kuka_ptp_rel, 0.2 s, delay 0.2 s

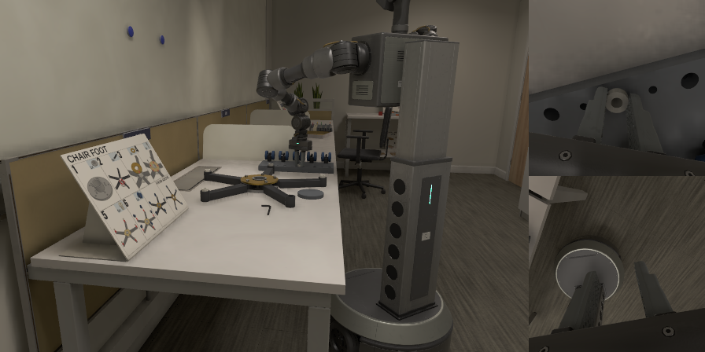R joints 121 40 -117 123 -73 16 -16, 451 -279 333, 1 0 -100, 10 -100 0, 38. L joints 76 27 -113 100 -63 -17 97, 451 202 41, 0 0 -100, 90 43 0, 22. Torso joints 794. Base. Camera -1134 1202 429, 87 -44 -24, -45 -89 0

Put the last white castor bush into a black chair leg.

L: PTP_REL {A1 2.93, A2 1.96, A3 1.38, A4 4.01, A5 -2.84, A6 1.61, A7 2.14}
L: GRIP(0.2)
